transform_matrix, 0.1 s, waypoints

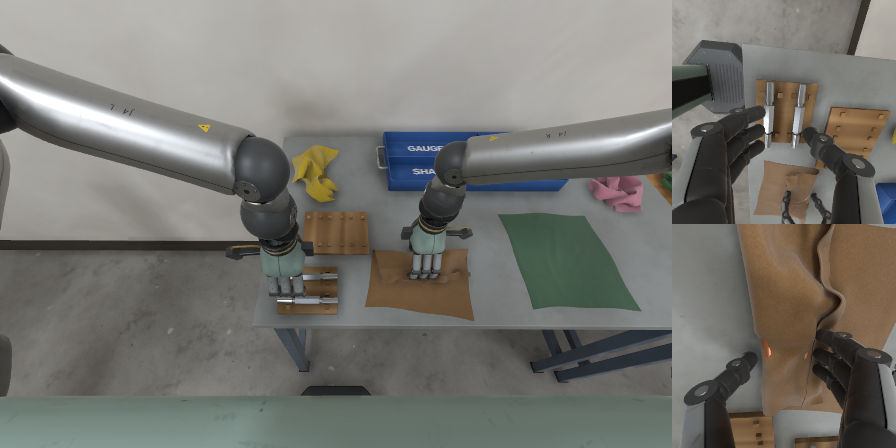R 478 -205 23, -3 0 -100, -100 -4 3, 64, tips 0 -40 145, 23 43 147, 0 42 147, -23 41 147. L 391 92 120, 7 0 -100, 100 1 7, 43, tips 0 31 145, 23 -30 147, 0 -30 147, -23 -30 147. Base. Head 0 54. Camera 128 -1 668, 58 0 -81, 0 -100 0
right matrix: 0.045 -0.999 -0.032 0.478 -0.999 -0.044 -0.002 -0.205 0.001 0.032 -0.999 0.023; gripper: 0.064; thumb: 0.000 -0.040 0.145; index: 0.023 0.043 0.147; middle: 0.000 0.042 0.147; ring: -0.023 0.041 0.147
left matrix: -0.007 0.997 0.074 0.391 1.000 0.007 -0.002 0.092 -0.002 0.074 -0.997 0.120; gripper: 0.043; thumb: 0.000 0.031 0.145; index: 0.023 -0.030 0.147; middle: 0.000 -0.030 0.147; ring: -0.023 -0.030 0.147
base: 0.000 0.000 0.000
head: -0.001 0.949

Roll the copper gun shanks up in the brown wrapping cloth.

right matrix: 0.045 -0.998 -0.032 0.474 -0.999 -0.045 0.000 -0.206 -0.001 0.032 -0.999 0.023; gripper: 0.066; thumb: 0.000 -0.042 0.145; index: 0.023 0.041 0.147; middle: 0.000 0.041 0.147; ring: -0.023 0.040 0.147
left matrix: -0.008 0.996 0.086 0.390 1.000 0.008 -0.001 0.092 -0.002 0.086 -0.996 0.120
base: 0.000 -0.001 0.000
head: -0.003 0.949
